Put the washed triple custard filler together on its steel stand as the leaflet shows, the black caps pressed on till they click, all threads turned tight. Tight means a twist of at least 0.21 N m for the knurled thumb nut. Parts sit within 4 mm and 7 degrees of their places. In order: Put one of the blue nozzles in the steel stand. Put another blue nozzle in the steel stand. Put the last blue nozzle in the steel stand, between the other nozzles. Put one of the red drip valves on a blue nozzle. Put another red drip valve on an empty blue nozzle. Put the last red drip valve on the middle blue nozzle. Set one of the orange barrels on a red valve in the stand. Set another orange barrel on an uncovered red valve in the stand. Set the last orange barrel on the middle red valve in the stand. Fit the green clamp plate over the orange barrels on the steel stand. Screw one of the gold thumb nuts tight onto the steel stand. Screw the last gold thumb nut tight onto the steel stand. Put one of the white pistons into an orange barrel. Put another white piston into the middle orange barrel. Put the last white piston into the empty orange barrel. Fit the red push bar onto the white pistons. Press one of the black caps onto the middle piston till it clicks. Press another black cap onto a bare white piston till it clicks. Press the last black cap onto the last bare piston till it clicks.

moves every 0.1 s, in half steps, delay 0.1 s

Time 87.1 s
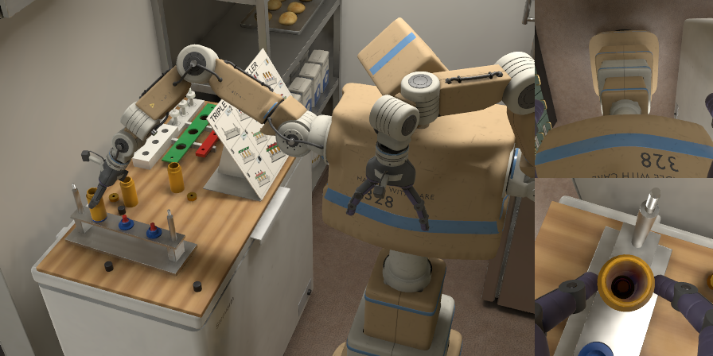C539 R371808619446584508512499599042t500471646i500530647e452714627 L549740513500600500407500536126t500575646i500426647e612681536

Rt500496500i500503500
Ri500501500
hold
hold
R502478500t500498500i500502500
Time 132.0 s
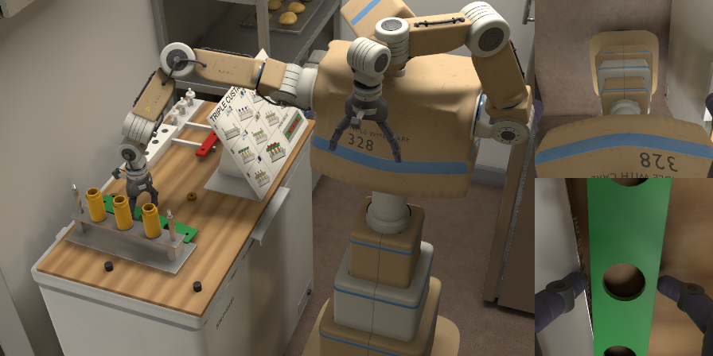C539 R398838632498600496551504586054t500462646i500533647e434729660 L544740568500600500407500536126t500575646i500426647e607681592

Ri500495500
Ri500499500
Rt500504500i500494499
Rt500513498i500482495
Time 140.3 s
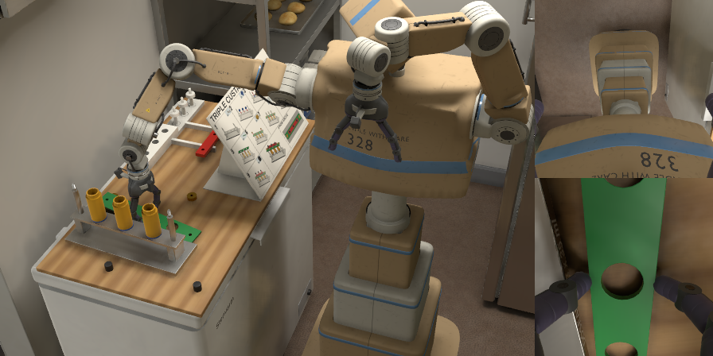C539 R399839635500600500553500585040t500470645i500527645e434729659 L544740568500600500407500536126t500575646i500426647e607681592

Rt500519494
R502496500t500523492i500471489
R502496498
hold
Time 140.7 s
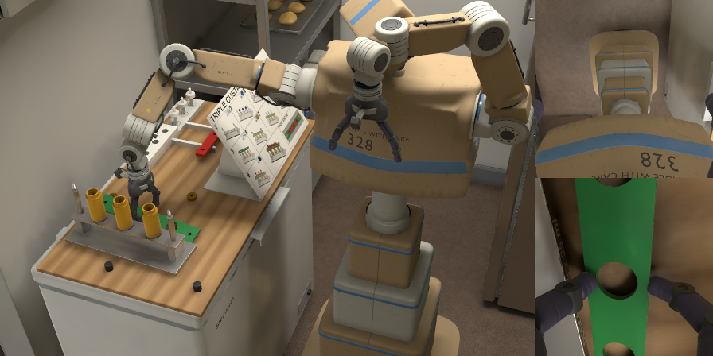C539 R399839635500600500553500585039t500470646i500526645e434729658 L544740568500600500407500536126t500575646i500426647e607681592

Ri500471490
hold
hold
hold
R502494500t500512497i500485496
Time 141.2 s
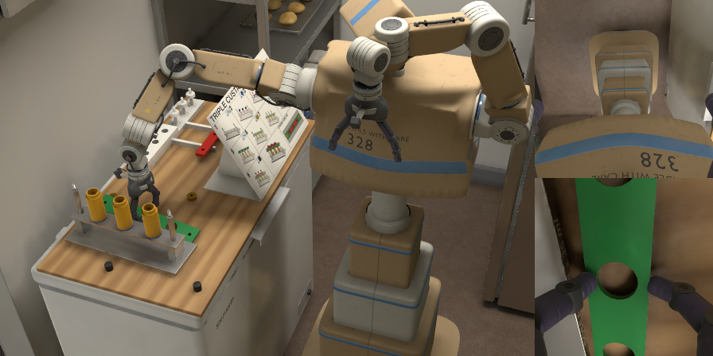C539 R399839635500600500553500585039t500470646i500526645e434729658 L544740568500600500407500536126t500575646i500426647e607681592

R502490500t500501500i500499500
R503488503t500498500i500502500
R505488505t500496500i500504500
Rt500490500i500511500
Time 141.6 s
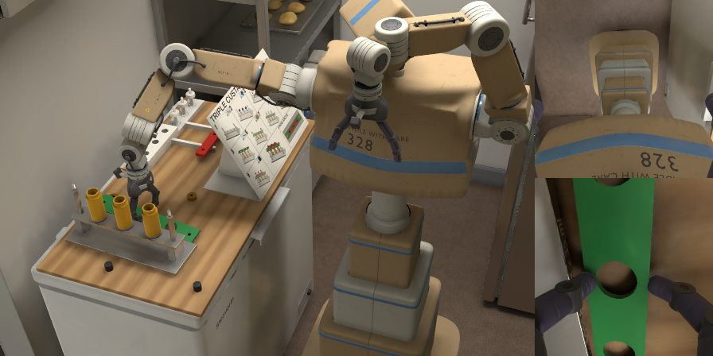C539 R399838635500600500553500585041t500469646i500527646e435728659 L544740568500600500407500536126t500575646i500426647e607681592

R503494503t500492500i500511501
hold
hold
Ri500502500
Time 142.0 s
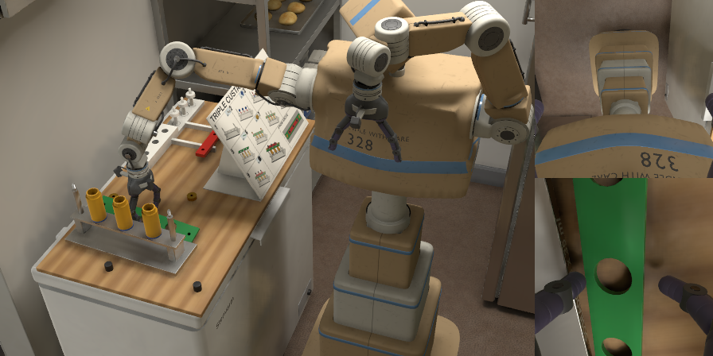C539 R399837635500600500553500585061t500461646i500538646e435728659 L544740568500600500407500536126t500575646i500426647e607681592

hold
Rt500506500i500494500
R504492501504500499500t500512500i500488500
R504486501511498498500t500512500i500488500
R502480498518496500500t500512500i500488500
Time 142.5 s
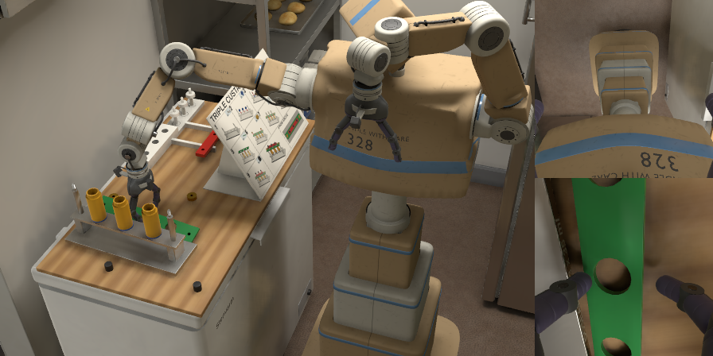C539 R399836635500600504553497585043t500471646i500530647e435727656 L544740568500600500407500536126t500575646i500426647e607681592

R502478498527494500500t500511500i500488500
R506484501531492500500t500505499i500492498
R507492504529490500500t500503500i500496500
R505496505523492499500t500505499i500493498
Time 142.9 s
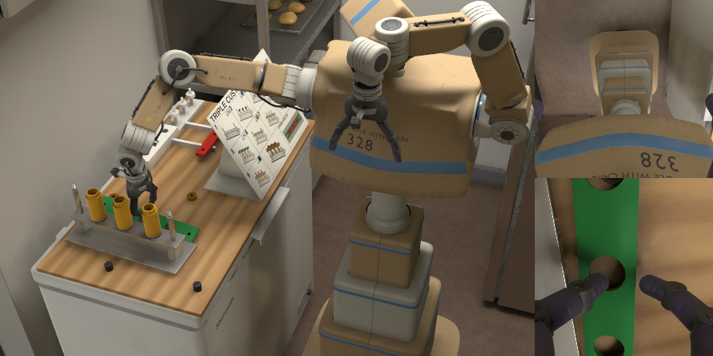C539 R400834635500597523548480585023t500479645i500519646e436726642 L544740568500600500407500536126t500575646i500426647e607681592

R505496505516496499500t500513496i500482494
R505496503508498500500t500502500i500497500
R503496503t500507497i500489496
Rt500494503i500509504
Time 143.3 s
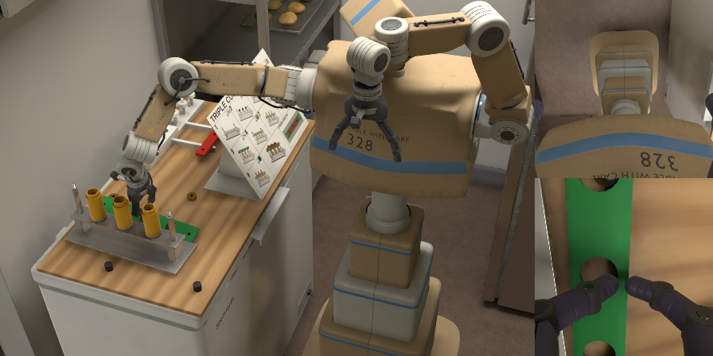C539 R400834636500595531546473585007t500486644i500510644e437727636 L544740568500600500407500536126t500575646i500426647e607681592

hold
Rt500492503i500511504
Ri500506501
hold
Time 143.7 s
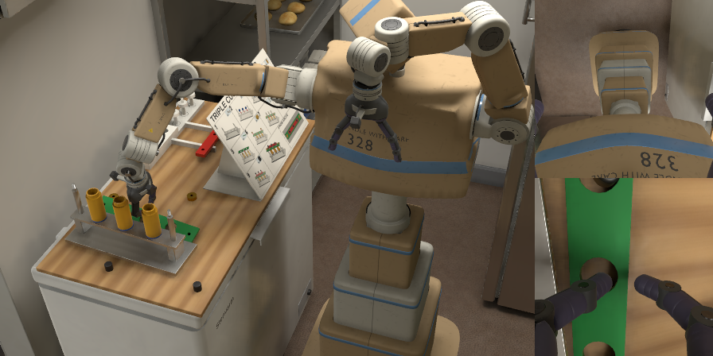C539 R400834636500595531546473585021t500481646i500518647e437727636 L544740568500600500407500536126t500575646i500426647e607681592

hold
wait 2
R505502503
R505508503
R505512505502500500500
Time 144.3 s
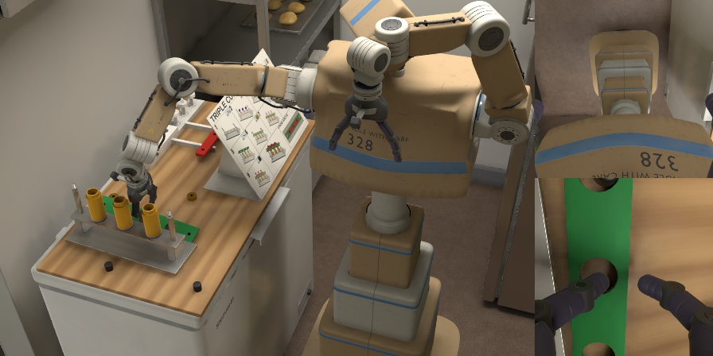C539 R400835636500595531546473585023t500480646i500519646e437728636 L544740568500600500407500536126t500575646i500426647e607681592

R505512505
R507512506502500498500
R507510506
hold
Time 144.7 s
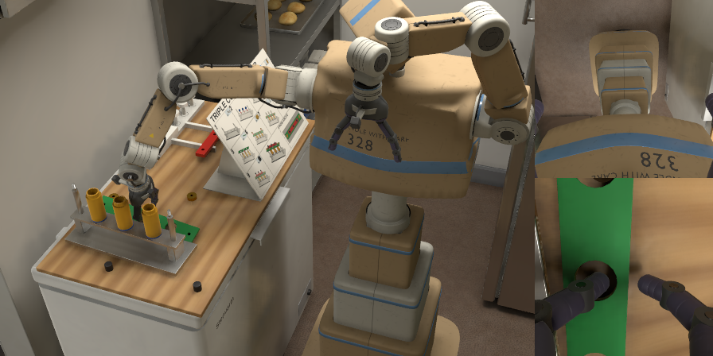C539 R401838637501595532546471584023t500480646i500519646e436731635 L544740568500600500407500536126t500575646i500426647e607681592

hold
hold
Rt500506500i500496500
hold
Rt500506500i500496500
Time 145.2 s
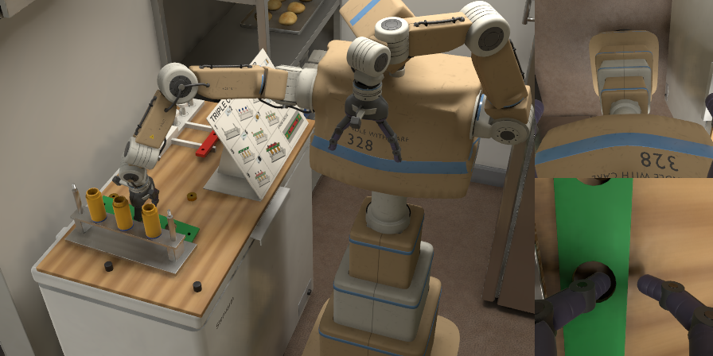C539 R401839637500595532546471584016t500484646i500517646e436731635 L544740568500600500407500536126t500575646i500426647e607681592

Rt500506500i500495500
Rt500506500
Rt500501499i500495500
Rt500499499i500495500
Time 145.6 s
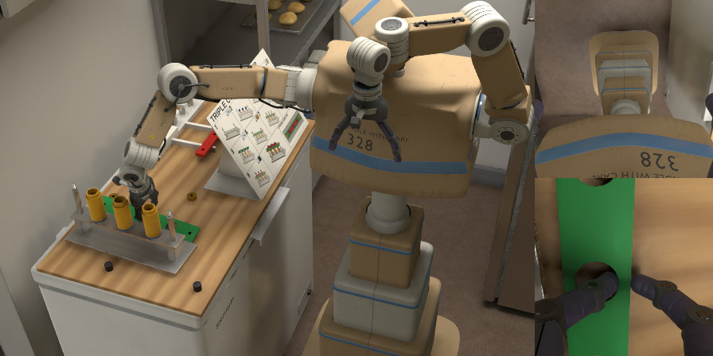C539 R401839637500595532546471584007t500489647i500513647e436731635 L544740568500600500407500536126t500575646i500426647e607681592

Rt500506498i500494498
Rt500515494i500484492
Rt500523489i500475485
Rt500523488i500472483
